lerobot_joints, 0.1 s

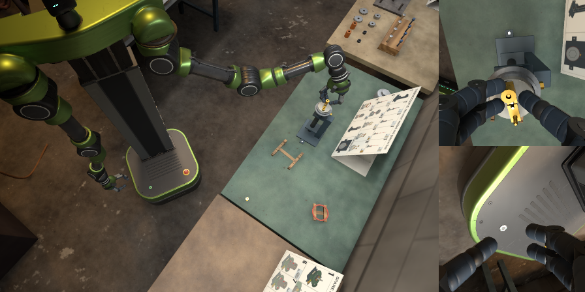R joints 101 -5 30 40 -41 95, 100 -253 403, -4 54 -84, -72 57 40, 29, tips 0 -24 145, 12 23 147, -12 23 146. L joints 69 53 63 30 -88 138, 380 851 1025, 2 0 -100, 94 35 1, 13, tips 0 16 145, 12 -15 147, -12 -14 146. Torso joints 580. Base. Camera 788 142 2042, -37 15 -92, 41 91 -2
{"right_j1.pos": 101.4, "right_j2.pos": -5.2, "right_j3.pos": 30.3, "right_j4.pos": 39.6, "right_j5.pos": -40.6, "right_j6.pos": 95.3, "right_grip.pos": 23, "right_thumb_x.pos": 0.0, "right_thumb_y.pos": -23.8, "right_thumb_z.pos": 144.8, "right_index_x.pos": 11.5, "right_index_y.pos": 22.7, "right_index_z.pos": 146.5, "right_middle_x.pos": -11.5, "right_middle_y.pos": 22.5, "right_middle_z.pos": 146.3, "left_j1.pos": 69.3, "left_j2.pos": 53.5, "left_j3.pos": 63.2, "left_j4.pos": 29.9, "left_j5.pos": -87.7, "left_j6.pos": 137.8, "left_grip.pos": 11, "left_thumb_x.pos": 0.0, "left_thumb_y.pos": 15.6, "left_thumb_z.pos": 145.2, "left_index_x.pos": 11.5, "left_index_y.pos": -15.0, "left_index_z.pos": 146.6, "left_middle_x.pos": -11.5, "left_middle_y.pos": -14.5, "left_middle_z.pos": 146.0, "t1.pos": 579.6, "forward.pos": 0.0, "left.pos": 0.0, "turn_left.pos": 0.0}

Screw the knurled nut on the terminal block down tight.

{"right_j1.pos": 101.4, "right_j2.pos": -5.2, "right_j3.pos": 30.3, "right_j4.pos": 39.7, "right_j5.pos": -40.6, "right_j6.pos": 95.3, "right_grip.pos": 23, "right_thumb_x.pos": 0.0, "right_thumb_y.pos": -23.9, "right_thumb_z.pos": 144.8, "right_index_x.pos": 11.5, "right_index_y.pos": 22.8, "right_index_z.pos": 146.5, "right_middle_x.pos": -11.5, "right_middle_y.pos": 22.6, "right_middle_z.pos": 146.2, "left_j1.pos": 67.1, "left_j2.pos": 50.4, "left_j3.pos": 69.1, "left_j4.pos": 15.1, "left_j5.pos": -81.3, "left_j6.pos": 159.9, "left_grip.pos": 6, "left_thumb_x.pos": 0.0, "left_thumb_y.pos": 12.1, "left_thumb_z.pos": 145.2, "left_index_x.pos": 11.5, "left_index_y.pos": -10.5, "left_index_z.pos": 146.6, "left_middle_x.pos": -11.5, "left_middle_y.pos": -11.5, "left_middle_z.pos": 146.0, "t1.pos": 579.6, "forward.pos": 0.0, "left.pos": 0.2, "turn_left.pos": 0.0}
